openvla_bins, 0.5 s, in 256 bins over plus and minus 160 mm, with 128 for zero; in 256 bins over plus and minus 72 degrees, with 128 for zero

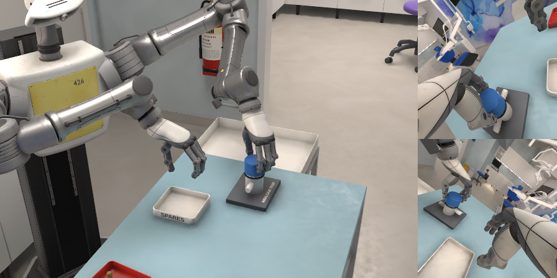R -63 75 1362, 12 88 47, 92 8 -38, 59, tips 12 13 134, 25 88 136, 7 89 135, -11 89 131. L 134 68 1483, 3 86 50, -43 -44 79, 50, tips 13 -18 134, 25 -84 135, 6 -83 135, -11 -77 131. Base. Camera 911, -2 -87 -50

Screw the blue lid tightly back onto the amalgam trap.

128 128 128 128 128 128 145 128 128 128 128 128 128 128 128 128 128 128 128 129 128 128 129 183 159 85 128 128 128 128 128 128 128 128 128 128 128 128 128 128 128
